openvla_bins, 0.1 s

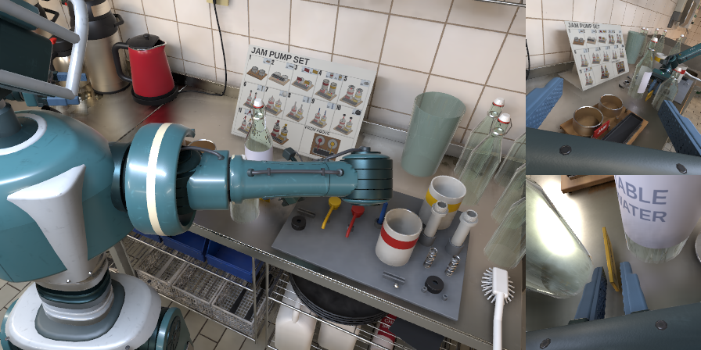R 14 50 1102, -69 24 68, 44 -61 66, 18. L -499 -234 1060, 98 -4 19, 16 68 -72, 110. Base. Camera 819, 0 -73 -68

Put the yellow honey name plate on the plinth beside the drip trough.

127 128 128 128 128 128 0 128 128 128 128 128 128 255 128 128 128
